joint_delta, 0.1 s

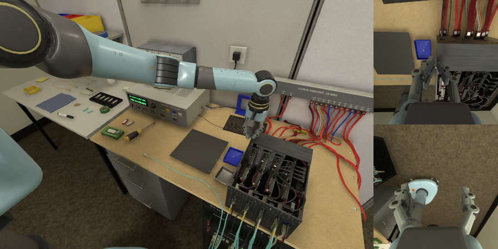R joints 29 0 86 0 -115 0, 515 -241 955, 0 0 -100, 0 -100 0, 104. L joints 10 57 58 57 -82 61, 354 694 899, 1 0 -100, 100 -4 1, 6. Torso joints 560. Camera 423 132 1419, -42 63 -65, 86 51 -6

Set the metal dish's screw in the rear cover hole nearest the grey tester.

L502498497497501498502
